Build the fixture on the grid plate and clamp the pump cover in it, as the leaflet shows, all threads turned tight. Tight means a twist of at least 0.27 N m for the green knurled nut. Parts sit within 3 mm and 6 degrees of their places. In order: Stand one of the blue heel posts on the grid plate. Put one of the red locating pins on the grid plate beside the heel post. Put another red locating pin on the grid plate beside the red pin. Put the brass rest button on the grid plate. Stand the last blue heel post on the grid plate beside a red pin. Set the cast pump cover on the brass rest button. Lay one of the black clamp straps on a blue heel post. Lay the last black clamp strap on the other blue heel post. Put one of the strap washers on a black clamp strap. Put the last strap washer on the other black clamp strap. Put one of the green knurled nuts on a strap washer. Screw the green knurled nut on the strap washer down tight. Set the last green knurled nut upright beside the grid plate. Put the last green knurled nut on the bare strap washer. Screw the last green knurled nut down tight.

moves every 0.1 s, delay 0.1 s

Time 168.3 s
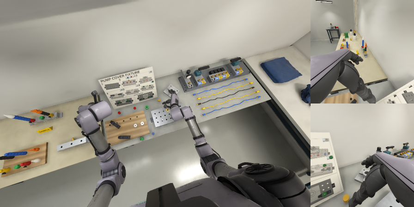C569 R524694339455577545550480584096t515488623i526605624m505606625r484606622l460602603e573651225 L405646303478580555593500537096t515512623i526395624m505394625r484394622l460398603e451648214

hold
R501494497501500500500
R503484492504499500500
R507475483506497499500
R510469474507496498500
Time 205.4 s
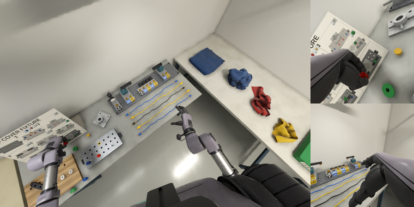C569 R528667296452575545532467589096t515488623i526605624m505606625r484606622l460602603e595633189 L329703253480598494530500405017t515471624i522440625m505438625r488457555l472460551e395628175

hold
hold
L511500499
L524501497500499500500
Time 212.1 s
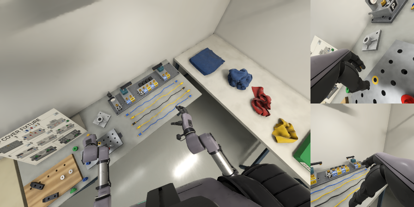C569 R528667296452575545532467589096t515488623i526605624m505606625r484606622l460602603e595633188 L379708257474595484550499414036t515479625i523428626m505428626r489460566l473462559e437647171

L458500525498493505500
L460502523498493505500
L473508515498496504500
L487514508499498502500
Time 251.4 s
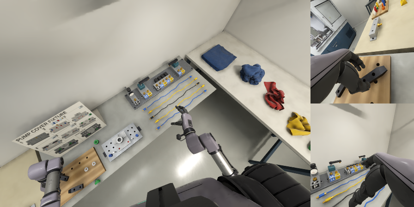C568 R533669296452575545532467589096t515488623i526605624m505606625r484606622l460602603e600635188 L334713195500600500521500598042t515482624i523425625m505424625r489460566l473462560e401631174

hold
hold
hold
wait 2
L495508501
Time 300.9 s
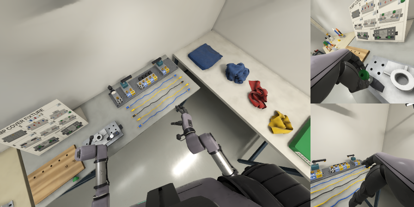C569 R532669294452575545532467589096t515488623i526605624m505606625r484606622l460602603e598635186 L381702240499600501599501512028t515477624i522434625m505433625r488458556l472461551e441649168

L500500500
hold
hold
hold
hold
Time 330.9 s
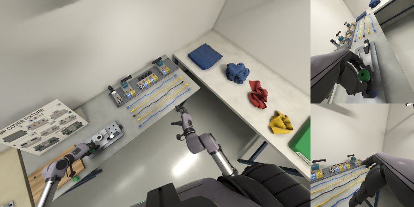C568 R534670294453575545533467589096t515488623i526605624m505606625r484606622l460602603e600635185 L384707239500600500448500414043t509481623i523423625m505424624r489459561l473462555e397619155

hold
Lr500500502
Lt500499500
hold
hold
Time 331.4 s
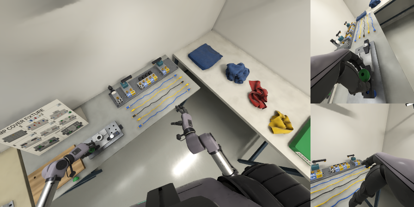C568 R534670294453575545533467589096t515488623i526605624m505606625r484606622l460602603e600635185 L384707239500600500449500414043t515482624i523424625m505424625r489460566l473463559e397619155

L500488500t500504500i500496500m500496500
L499476499500501501500
L497471496499504505500
L498474494498507509500
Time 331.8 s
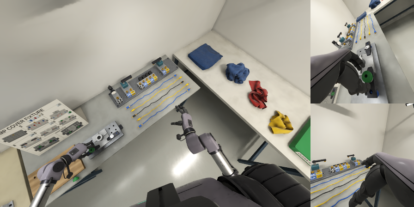C568 R534670294452575545533467589096t515488623i526605624m505606625r484606622l460602603e600635186 L384700239498600500447499415049t515485624i523421625m505421625r489460566l473463559e393613154

L499485493498510512500
L499496492499512513500
L498503491499512514500
L498504490498513515500
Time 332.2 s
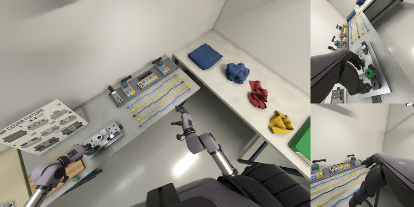C568 R534670294452575545533467589096t515488623i526605624m505606625r484606622l460602603e600635186 L383695236481598500436487424050t515486624i523421625m505420625r489460566l473463559e386601152

L497504490498513515500
L497504490498512514500
L497504490498513514500
L497504490497513514500
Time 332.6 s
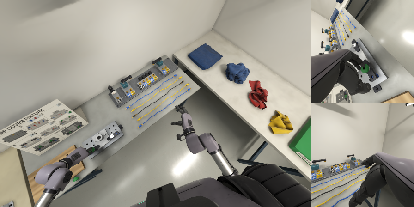C568 R534670294453575545533467589096t515488623i526605624m505606625r484606622l460602603e600635185 L380696232460592503428470437050t515486624i523421625m505420625r489460566l473463559e390603148

L497504490497513514500
L497504490497513514500
L497504490496513514500
L497505490495513514500
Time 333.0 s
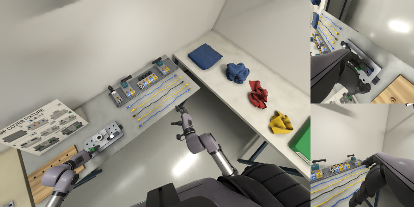C568 R534670294453575545533467589096t515488623i526605624m505606625r484606622l460602603e600635185 L378698228443582508425453454050t515486624i523421625m505420625r489460566l473463559e396609144

L497505490495514513500
L496504490495514512500
L495504490495513512500
L496504491494513512500
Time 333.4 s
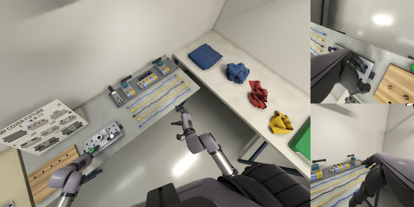C568 R534670294453575545533467589096t515488623i526605624m505606625r484606622l460602603e600635185 L376699224431571516428436473050t515486624i523421625m505420625r489460566l473463559e405615141

L497504490493514512500
L496504490493514512500
L496504489493513512500
L496504490493513512500
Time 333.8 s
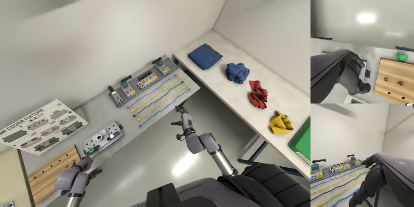C568 R534670294453575545533467589096t515488623i526605624m505606625r484606622l460602603e600635185 L374700220424559525438422494050t515486624i523421625m505420625r489460566l473463559e413621138

L496504490493514511500
L495504490492514511500
L495503490492513510500
L496504490491513510500
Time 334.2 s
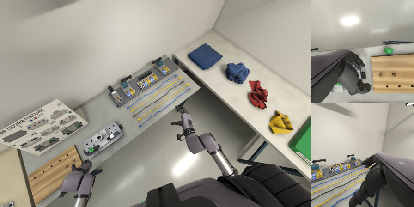C568 R534670294453575545533467589096t515488623i526605624m505606625r484606622l460602603e600635185 L372702216421550535452413515050t515486624i523421625m505420625r489460566l473463559e420624136

L495504490491514510500
L495504490491514510500
L495503490491513510500
L496503490490513509500
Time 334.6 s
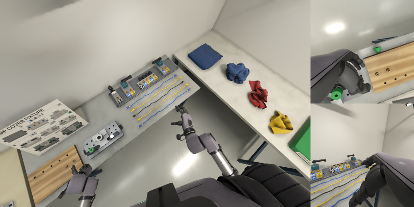C568 R534670294453575545533467589096t515488623i526605624m505606625r484606622l460602603e600635185 L370703212422544545470411535050t515486624i523421625m505420625r489460566l473463559e425626135

L495503490490514509500
L494503490490514509500
L495503491490513509500
L495503491489513509500
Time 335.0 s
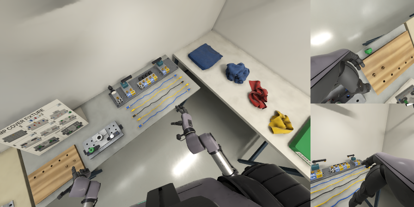C568 R534670294452575545533467589096t515488623i526605624m505606625r484606622l460602603e600635185 L368704208427541554491415552050t515486624i523421625m505420625r489460566l473463559e428626133

L495503491489513509500
L495502490489513508500
L495502490488513508500
L494502491488513508500
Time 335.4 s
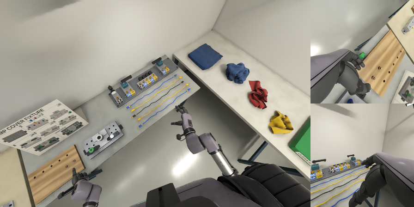C568 R534670294453575545533467589096t515488623i526605624m505606625r484606622l460602603e600635185 L366705204433542561513425565050t515486624i523421625m505420625r489460566l473463559e430626132

L495503492489513508500
L495502491489513507500
L495502490488513507500
L494502491488513507500
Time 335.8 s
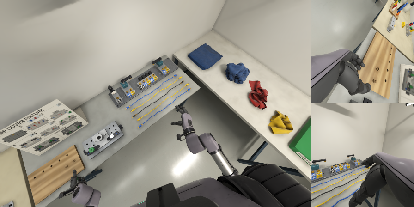C568 R534670294453575545533467589096t515488623i526605624m505606625r484606622l460602603e600635185 L364706201441546566534440572050t515486624i523421625m505420625r489460566l473463559e430624131

L494502492488513507500
L494502492488513507500
L495502491487513507500
L495502491487512507500
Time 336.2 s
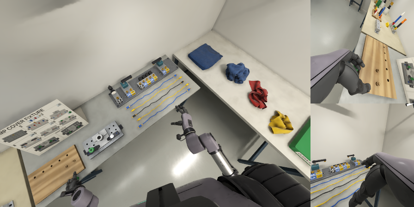C568 R534670294452575545533467589096t515488623i526605624m505606625r484606622l460602603e600635186 L362708197449552568555458573050t515486624i523421625m505420625r489460566l473463559e429623130

L495502492488512507500
L495501492488513507500
L495501492487513507500
L494502492487512507500
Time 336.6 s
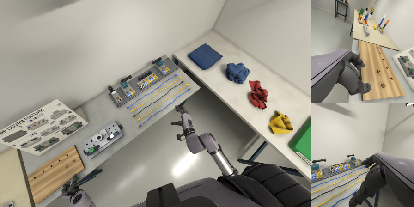C568 R534670294452575545533467589096t515488623i526605624m505606625r484606622l460602603e600635185 L360709194456560567571478567050t515486624i523421625m505420625r489460566l473463559e427621129

L495502493487512506500
L495503493488511506500
L496509494492508504500
L499514497495505502500
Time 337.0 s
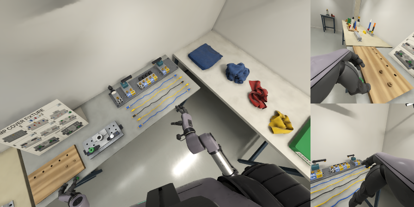C568 R534670294452575545533467589096t515488623i526605624m505606625r484606622l460602603e600635186 L358710190461568562583497556050t515486624i523421625m505420625r489460566l473463559e425619129

L500511499
hold
hold
hold
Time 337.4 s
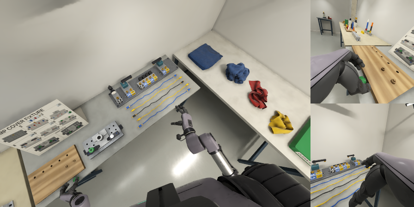C568 R534670294453575545533467589096t515488623i526605624m505606625r484606622l460602603e600635185 L357714190462569561585500553050t515486624i523421625m505420625r489460566l473463559e426622131

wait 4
L500500500500498501500
L500501500500497501500
L501507501
L500513500501499500500
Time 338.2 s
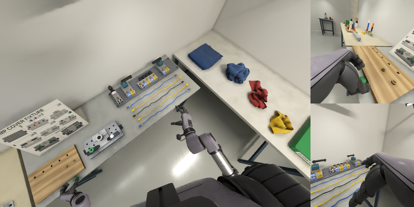C568 R534670294453575545533467589096t515488623i526605624m505606625r484606622l460602603e600635185 L358714190460569560583500555050t515486624i523421625m505420625r489460566l473463559e426623131

L500517499
L500517500t500497500i500502500m500502500
L500515500t500494500i500505500m500505500
L500513500499500500500m500505500
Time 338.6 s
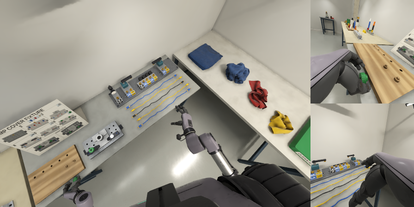C568 R534670294453575545533467589096t515488623i526605624m505606625r484606622l460602603e600635185 L357720190459568561583500556050t515486624i523421625m505421625r489460566l473463559e429628135

L500508500t500496500i500505500m500505500
Lt500496500i500505500m500505500
Li500505500m500505500
Lt500497500i500505500m500505500
